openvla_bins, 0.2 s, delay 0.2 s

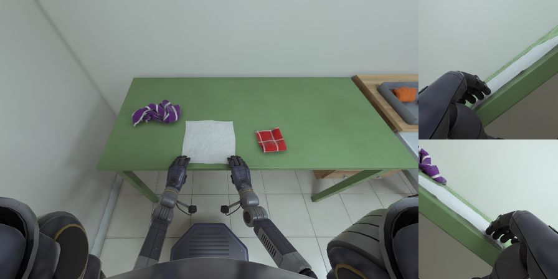R 104 134 763, -15 -18 97, -15 -97 -20, 72, tips 15 3 124, 21 91 126, 4 91 125, -12 91 122, -27 92 108. L -108 134 763, 15 -18 97, -15 97 20, 73, tips 15 -3 125, 21 -91 126, 4 -91 125, -13 -91 121, -27 -91 108. Base. Head 0 56. Camera 1490, 0 -56 -83

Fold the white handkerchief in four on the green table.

128 128 127 128 128 128 188 128 130 128 128 127 128 128 126 128 128 126 128 128 125 128 128 129 128 128 128 128 189 128 127 128 128 130 127 127 129 127 128 130 128 128 130 129 128 128 128 128 128
